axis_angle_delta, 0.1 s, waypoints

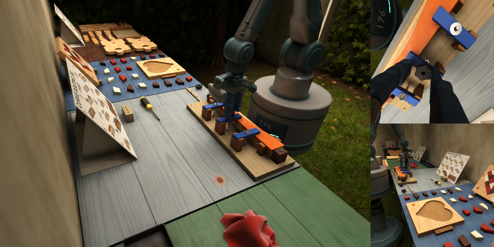R 363 -109 112, -1 -1 -100, 100 -3 -1, 45. Base. Camera 1054 260 597, -62 -53 -58, -66 75 3

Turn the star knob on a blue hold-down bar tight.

position: 0.0 0.7 0.0; rotation: 0.01 0.00 1.00 17.6
base: 0.0 0.0 0.0
